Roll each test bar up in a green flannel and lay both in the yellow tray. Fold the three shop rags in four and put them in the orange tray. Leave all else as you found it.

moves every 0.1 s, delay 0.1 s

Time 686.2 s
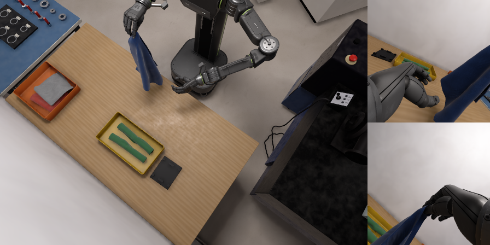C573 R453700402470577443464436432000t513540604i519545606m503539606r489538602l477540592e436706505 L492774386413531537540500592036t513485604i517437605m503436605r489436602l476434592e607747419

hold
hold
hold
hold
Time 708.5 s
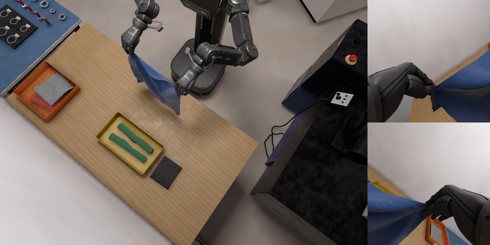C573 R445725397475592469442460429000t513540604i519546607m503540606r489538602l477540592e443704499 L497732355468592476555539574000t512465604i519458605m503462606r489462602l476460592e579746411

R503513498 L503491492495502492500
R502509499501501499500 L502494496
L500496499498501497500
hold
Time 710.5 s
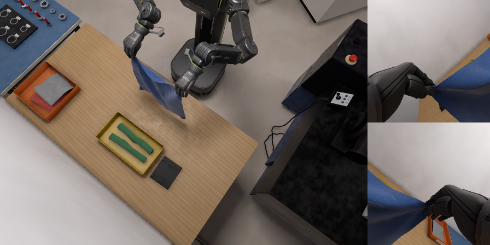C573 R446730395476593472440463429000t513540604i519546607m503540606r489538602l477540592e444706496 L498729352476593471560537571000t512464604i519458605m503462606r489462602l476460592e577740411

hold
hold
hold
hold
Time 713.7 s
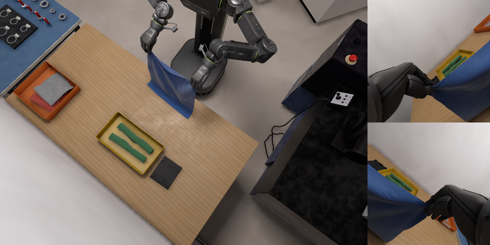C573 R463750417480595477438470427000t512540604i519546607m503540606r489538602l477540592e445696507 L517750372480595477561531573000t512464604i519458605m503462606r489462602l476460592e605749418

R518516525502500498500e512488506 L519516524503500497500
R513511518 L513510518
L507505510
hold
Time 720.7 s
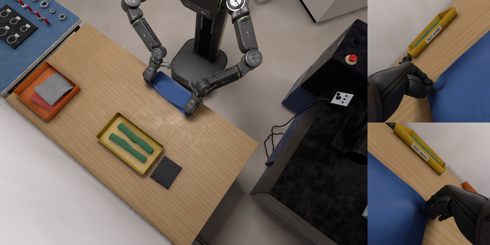C573 R455816407495600493436491424000t513541604i519546607m503540606r489538602l477540592e435743487 L508816360494600493564509576000t512464604i519458605m503462606r489462602l476460592e593769416

R498499499t501490499i499508499m500513499r500517501l499518501 L498500499t501508500i499490500m500488500r500483500l499485501
R498498499498500502500t501482500i499513499m500517500r500517500l500518500 L498499499498500501500t500516501i500485500m500479502l501484500
R498498499t500476501i498512499m500515500l501510499 L498497499498500501500t500520501i498485499m500482500r501492499l501488499
R498498499498500502500t499482501i499508499m501510499r500506499l501506499 L497497499498500502500t500513501i499490500m500490500r501493500l501495499
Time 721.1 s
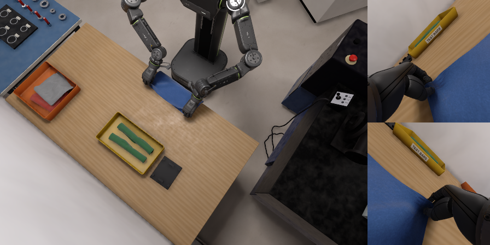C573 R454816406493599492436490424004t513535603i519552606m503551606r489553603l475555593e435743487 L508816360494600492564510576006t513469604i518450605m503450606r489448603l476447593e592769416

R497498499498500502500t499493500i499502499m501503499 L497497499498500502500t500504500i499497500m500498499l500496499
R497498498497500502500i500499500l501502500 L497498498497500503500
R496498497497500502500t500501500 L496498497497500503500
R496499497497500502500 L496498497497500503500
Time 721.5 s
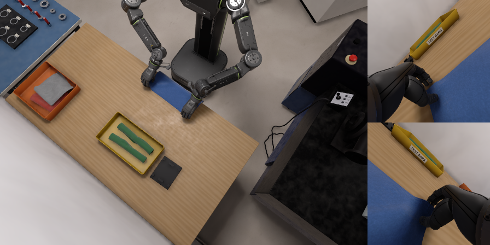C573 R453816405491599489436486424027t512519604i517559605m503559605r489559602l477561592e435744487 L506815359491599489564514575027t513481604i517441605m503441605r490441603l477440591e592770416

R495499496498500502500 L495498496
R494499495 L494498495498500501500
R494499495 L494498494
R494499494e500507500 L493499494
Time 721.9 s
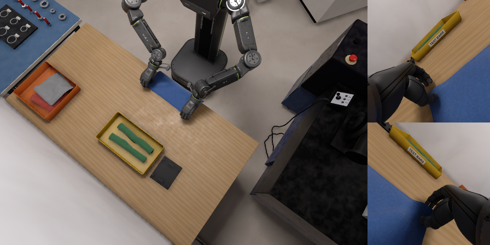C573 R451815403489599487437483424027t512520604i518559605m503559605r489559602l477561592e436744487 L505815356489598487564517575027t513480604i517441605m503441605r490441603l477440591e590771416

R494499494e499510501 L494499494
R493498494e500511499 L494498495
R493495495e500505500 L494494495
R494490495e500501500 L494490495
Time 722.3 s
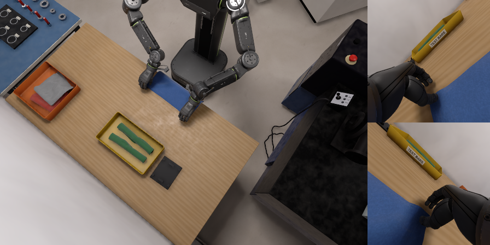C573 R449815400489599487437483424027t512520604i518559605m503559605r489559602l477561592e435747487 L502815354489598487564517575027t513480604i517441605m503441605r490441603l477440591e587770415

R494488496e501497499 L494488495
R494486496 L494485496
R496477497499500501500 L496476497
R498467499498500501500 L498466499498500501500
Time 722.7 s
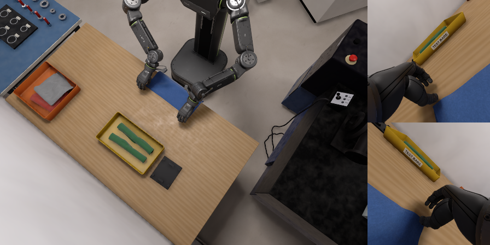C573 R447812398489599487437483424027t512520604i518559605m503559605r489559602l477561592e435746487 L501812352488598487564518575027t513480604i517441605m503441605r490441603l477440591e585769415

R500459501497500502500 L500459501
R500459502 L501459502498500502500
R501471502498500501500 L500471502
R500485501 L500485501499500501500
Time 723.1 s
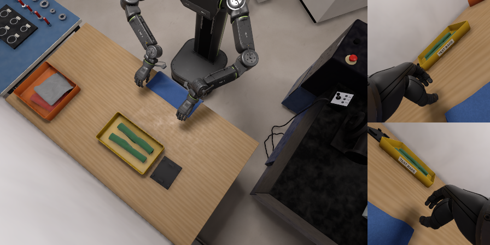C573 R447798398487598485437480425027t512520604i518559605m503559605r489559602l477561592e434739489 L500798351487598485563520575027t513480604i517441605m503441605r490441603l477440591e586764414

hold
hold
hold
hold
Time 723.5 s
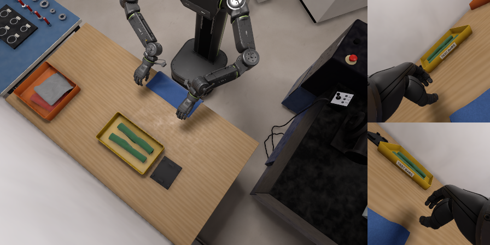C573 R447796398487598484437479425027t512520604i518559605m503559605r489559602l477561592e434738489 L500796351486598484563521575027t513480604i517441605m503441605r490441603l477440591e586764413

B500496500
B498486500
B496471500
B495458500
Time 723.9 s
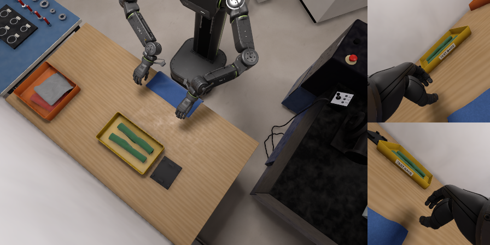C573 R443796401486598485437479425027t512520604i518559605m503559605r489559602l477561592e429738493 L497796355486598485563521575027t513480604i517441605m503441605r490441603l477440591e581764418

B494449500
B494445499
B494445500
B494451500
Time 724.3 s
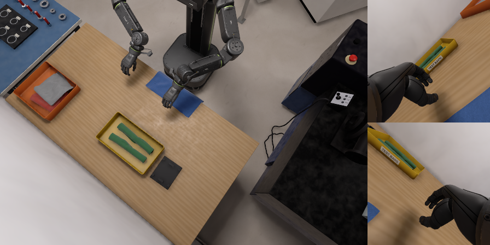C573 R425796416487598484437479425027t512520604i518559605m503559605r489559602l477561592e415738505 L479795369487598484564521574027t513480604i517441605m503441605r490441603l477440591e568764429

B495461500
B497475500
B499489500
hold
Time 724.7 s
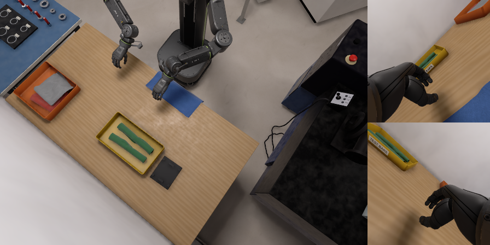C573 R414796426487598484437479425027t512520604i518559605m503559605r489559602l477561592e402738516 L467795379487598484563521574027t513480604i517441605m503441605r490441603l477440591e555764440

hold
hold
hold
hold
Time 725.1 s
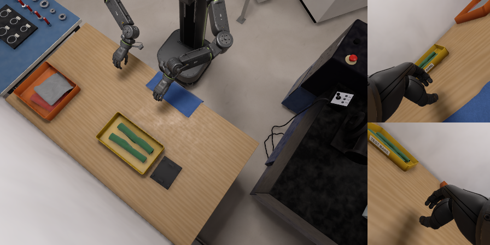C573 R415796424487598484437479425027t512520604i518559605m503559605r489559602l477561592e402738516 L469796378486598484563521574027t513480604i517441605m503441605r490441603l477440591e554764440

R499499502
hold
hold
hold
